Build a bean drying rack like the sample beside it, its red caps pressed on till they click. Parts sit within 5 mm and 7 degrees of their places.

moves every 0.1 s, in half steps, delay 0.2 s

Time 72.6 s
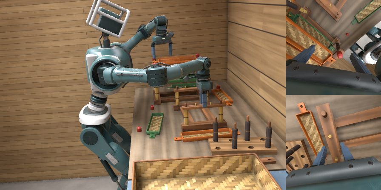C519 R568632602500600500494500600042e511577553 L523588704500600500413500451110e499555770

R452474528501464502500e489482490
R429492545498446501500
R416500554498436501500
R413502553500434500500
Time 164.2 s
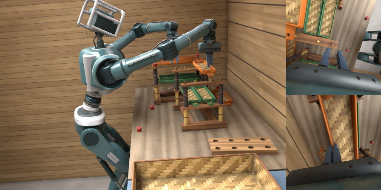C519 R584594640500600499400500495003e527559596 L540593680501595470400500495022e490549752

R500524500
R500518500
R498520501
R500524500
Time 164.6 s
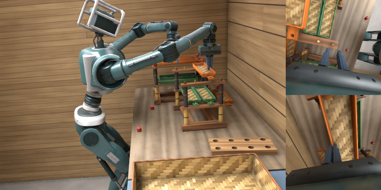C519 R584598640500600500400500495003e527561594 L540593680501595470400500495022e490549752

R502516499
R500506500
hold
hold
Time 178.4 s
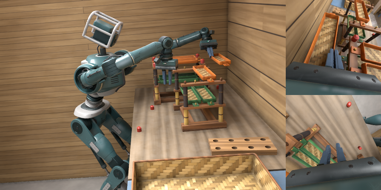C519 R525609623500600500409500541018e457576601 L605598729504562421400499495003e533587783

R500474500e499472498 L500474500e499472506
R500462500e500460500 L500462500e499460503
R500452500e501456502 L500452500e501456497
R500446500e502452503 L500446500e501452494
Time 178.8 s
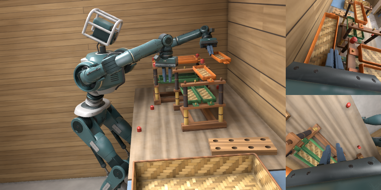C519 R525603623500600500409500541018e457570601 L605593729504562421400500495003e532581783

R500450500e501454502 L500450500e501452497
R500454500e500456500 L502454499e500454500
R500458500e500456500 L502458499e499458503
R500458500e500456500 L500456500e499458503
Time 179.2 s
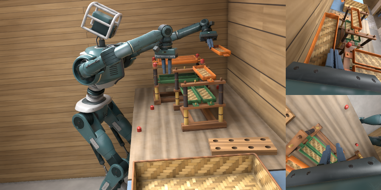C519 R525592623500600500409500541018e457560602 L605581729504562421400500495003e533570782

R500456500e500456500 L500454500e500456500
R500454500e500456500 L500454500e500456500
R500456500e500456500 L500456500e499456503
R500460500e499456498 L501460502e499458506
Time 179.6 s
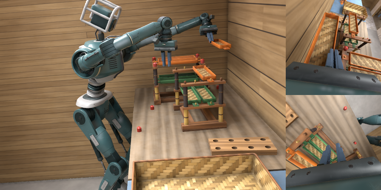C519 R525582623500600500409500541018e457550602 L605571729504562421400500495003e533560782

R500470500e498460497 L501468502e499464510
R500482500e498476497 L500482500e498478508
hold
hold
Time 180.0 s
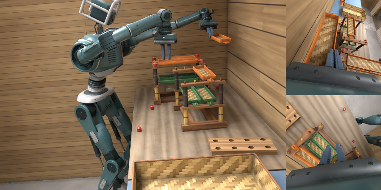C519 R525575623500600500409500541018e457542601 L605564729504562421400500495003e533553783

hold
hold
hold
B500498500
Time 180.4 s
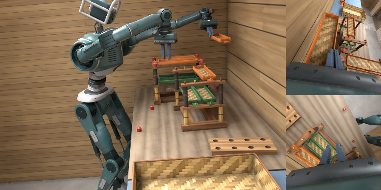C519 R525575623500600500409500541018e457542601 L605564729504562421400500495003e533553783

B501493500
B502486499
B503482499
B502486499
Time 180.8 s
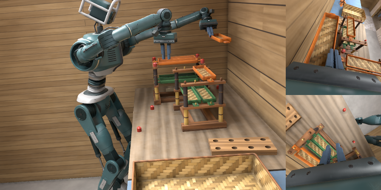C519 R525575622500600500409500541018e457542600 L605564727504561421400500495003e532553782

B501494499
hold
hold
hold
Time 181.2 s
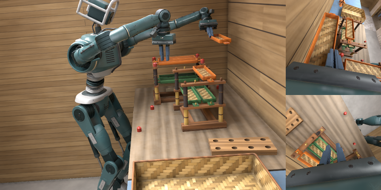C519 R523575616500600500409500542018e455542594 L604564721504562421400500495003e531553776

hold
hold
hold
L489500486
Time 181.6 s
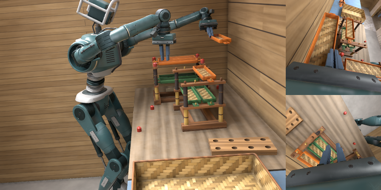C519 R523575616500600500409500542018e455542595 L604564722504562421400500495003e531553776

L474500467
L453500445
L436500425
L428498413e488500529
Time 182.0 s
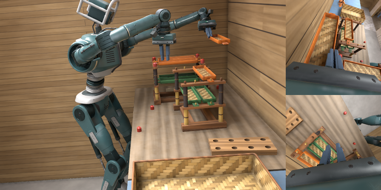C519 R523575616500600500409500542018e455542595 L598564715504562422400500495003e529555782

L426500410
L424506411
L425514412
L429526415e504496491
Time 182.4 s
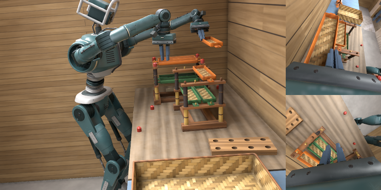C519 R523575616500600500409500542018e455542595 L584565698504562422400500495003e528555786

L430538416e506494484
L433548420
L436556422
L436558422
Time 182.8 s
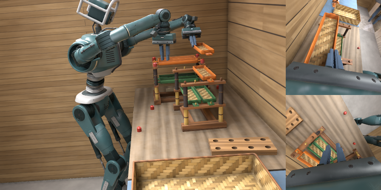C519 R523575616500600500409500542018e455542595 L566573676504562422400500495003e529555783

L437558424e511496462
L443554432
L451544441
L464534459
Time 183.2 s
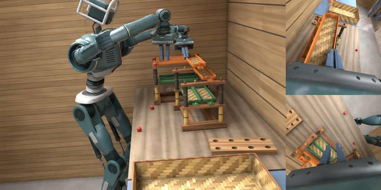C519 R523575616500600500409500542018e455542595 L553586660504562422400499495003e532555775

L477520474
L490508488
L498502497
hold
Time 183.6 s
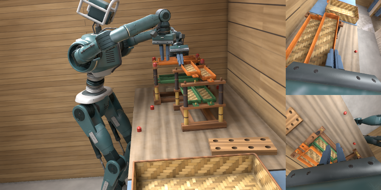C519 R523575616500600500409500542018e455542595 L547591653503562422400499495003e533555770

hold
L501508502497500499500
L501518502494500499500
L500520500
L500514500
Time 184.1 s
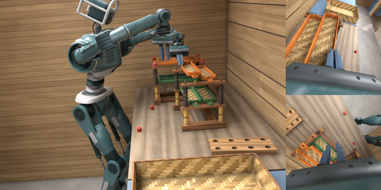C519 R523575616500600500409500542018e455542595 L547592653504561421400499495003e533556770

L500508500
L501506502
L501504502
L500506500
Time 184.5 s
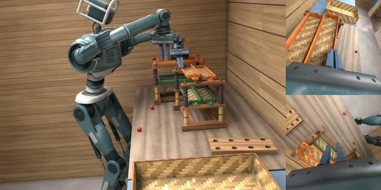C519 R523575616500600500409500542018e455542595 L547595653504560420400499495003e533558770

L500512500503500501500
L499518498
Le500494496
L500504500
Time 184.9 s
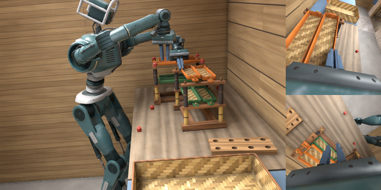C519 R523575616500600500409500542018e455542595 L547597653504561421400499495003e533558770

L500500500500500500500
hold
L500500500500500500515
hold
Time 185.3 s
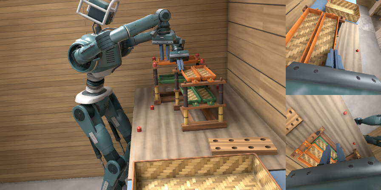C519 R523575616500600500409500542018e455542595 L547599653504561421400499495003e533557770

hold
hold
R499504503500500500530 L500496500
R495516515500494500500 L500478500
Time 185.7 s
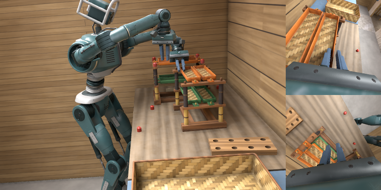C519 R523575616500600500409500542018e455542595 L547599653504561421400499495018e533557770

R489534528500488500500 L500454500
R484558550500478500500 L500428500
R479578568500470500500 L500416500
R477588579500466500500 L500428500
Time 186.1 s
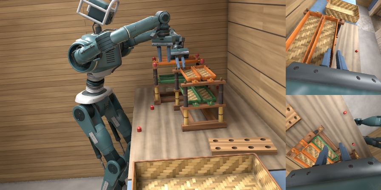C519 R522581621500600500407500536044e455545593 L547591653504561421400499495018e533554770

R475590580500466500500 L500452500e495476496
R475592580500466500500 L500476500
R477592579500466500500
R477590579501466502500
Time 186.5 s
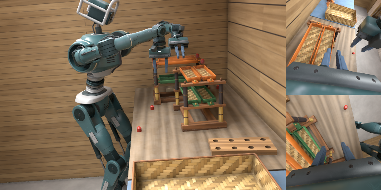C519 R516600638500600499401500510048e458553593 L547578653504562421400499495018e532549770

R476590582503466501500e535534525
R475590580502466499500
R475590580500466500500
R475590580500466500500
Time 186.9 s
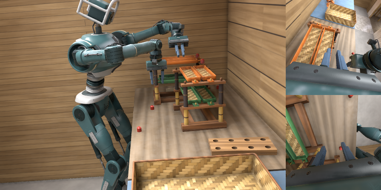C519 R511621656500600500401500484048e466562598 L547578653504562421400499495018e532549770

R477590579500468500500
R478584573500470500500
R480574565502472499500
R485552547502480499500
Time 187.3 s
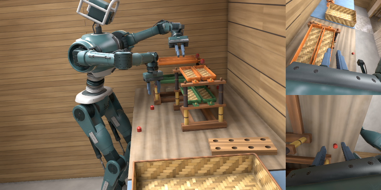C519 R505641674499600499409499459048e475572609 L547578653504562421400499495018e532549770

R492532529500488500500
R497516514500494500500
hold
hold
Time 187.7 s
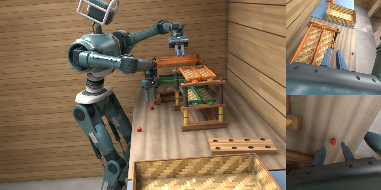C519 R502651683500600499415499447048e478577615 L547578653504562421400499495018e532549770

hold
R499516498
R499534498
R500548500
